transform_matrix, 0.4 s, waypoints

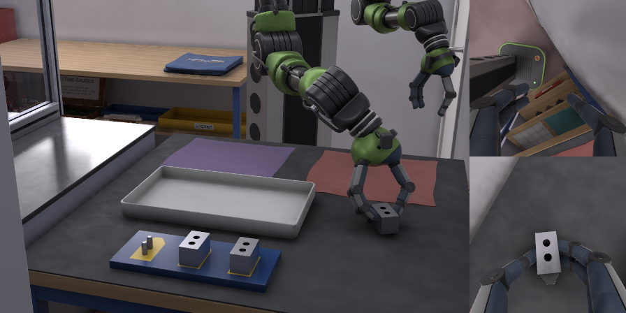R 657 -320 30, 49 -19 -85, -37 -93 0, 24, tips 0 -21 144, 12 20 146, -12 21 146. L 278 168 69, -3 -6 -100, 100 6 -3, 57, tips 0 38 146, 12 -36 146, -12 -36 146. Base. Camera 1398 -1026 493, -82 45 -34, 48 88 0
right matrix: 0.788 -0.372 0.491 0.657 -0.317 -0.928 -0.195 -0.320 0.528 -0.002 -0.849 0.030; gripper: 0.024; thumb: 0.000 -0.021 0.144; index: 0.012 0.020 0.146; middle: -0.012 0.021 0.146
left matrix: -0.061 0.998 -0.030 0.278 0.996 0.059 -0.064 0.168 -0.062 -0.033 -0.998 0.069; gripper: 0.057; thumb: 0.000 0.038 0.146; index: 0.012 -0.036 0.146; middle: -0.012 -0.036 0.146
base: 0.000 0.000 0.000

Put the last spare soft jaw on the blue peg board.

right matrix: 0.791 -0.380 0.480 0.637 -0.321 -0.925 -0.204 -0.378 0.522 0.007 -0.853 0.080; gripper: 0.010; thumb: 0.000 0.007 0.130; index: 0.012 -0.004 0.136; middle: -0.012 -0.002 0.137
left gripper: 0.058; index: 0.012 -0.036 0.147; middle: -0.012 -0.036 0.147
